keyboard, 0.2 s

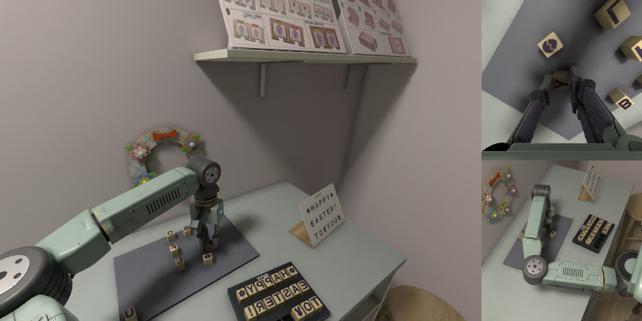R -96 489 472, 0 100 0, -97 0 26, 23. Base. Camera 532, 0 41 91, 100 0 0

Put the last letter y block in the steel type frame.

> r2 x23
